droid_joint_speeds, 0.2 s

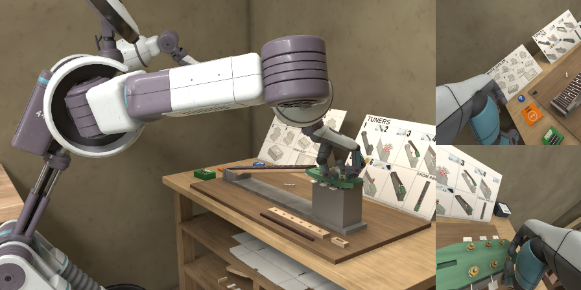R joints 135 51 -117 119 52 -83 106, 725 -249 168, 6 -5 -100, 84 -53 7, 6, tips 24 39 133, 27 77 136, 9 55 93. L joints 115 97 -67 121 85 -73 26, 562 518 350, 0 0 -100, -100 0 0, 42, tips 22 -16 147, 21 -101 148, 9 -55 93. Torso joints 425. Base. Camera -19 -1274 566, 33 92 -23, 94 -35 -4

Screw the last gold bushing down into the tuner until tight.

[0.04, 0.40, -0.09, 0.06, -0.16, 1.15, -1.41, 0.95, 0.000, 0.000, 0.000, 0.000, 0.000, 0.000, 0.000, 0.000, 0.000, -0.03, 0.01, -0.03, -0.01, -0.01, 0.04, -0.01, 0.65, 0.000, 0.000, 0.000, 0.000, 0.000, 0.000, 0.000, 0.000, 0.000, 0.014, 0.000, 0.000, 0.00]
